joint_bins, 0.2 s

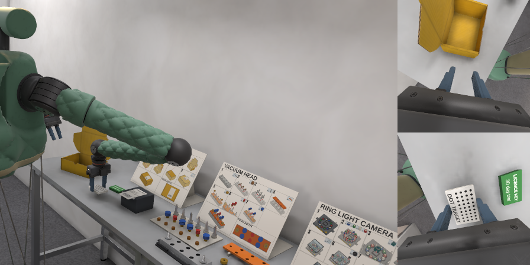R joints 56 59 -96 136 51 -80 10, 429 -207 897, 1 0 -100, 95 -30 1, 58. L joints 84 68 -107 118 101 -49 -51, 632 275 1016, 0 -50 -86, -100 1 0, 40. Torso joints 851. Base. Camera -1049 -1395 1704, 88 40 -25, 43 -89 11

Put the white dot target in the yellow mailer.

139 132 138 139 146 118 150 123 128 128 128 128 128 128 128 92 128 128 128 128
